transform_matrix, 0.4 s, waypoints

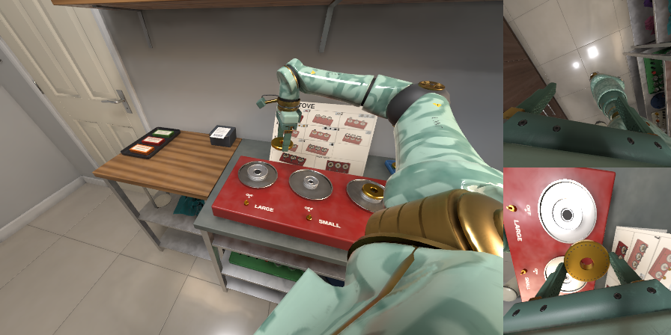R 459 -486 202, 0 1 -100, 80 -60 0, 78. L 357 352 284, 0 0 -100, 0 -100 0, 110. Base. Head -41 40. Camera 132 -58 521, 58 -50 -64, -65 -76 0
right matrix: 0.603 0.798 0.003 0.459 0.798 -0.603 0.007 -0.486 0.008 -0.002 -1.000 0.202; gripper: 0.078
left matrix: 1.000 0.001 0.000 0.357 0.001 -1.000 0.000 0.352 0.000 0.000 -1.000 0.284; gripper: 0.110
base: 0.000 0.000 0.000
head: -0.709 0.697

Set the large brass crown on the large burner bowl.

right matrix: 0.602 0.798 0.003 0.457 0.798 -0.602 0.006 -0.437 0.007 -0.001 -1.000 0.148; gripper: 0.068
left matrix: 1.000 0.001 0.000 0.357 0.001 -1.000 0.000 0.354 0.000 0.000 -1.000 0.283
